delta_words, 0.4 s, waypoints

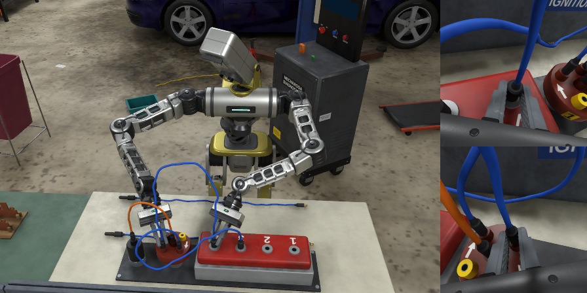R -216 1042 894, 30 56 -77, -93 0 -37, 15. L -36 1040 894, -44 56 -70, -85 0 53, 19. Base. Camera 1185, -1 58 81, 100 2 0

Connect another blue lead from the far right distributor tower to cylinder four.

R up 2 open 10 L up 2 tipaway 0 open 13 B500500500
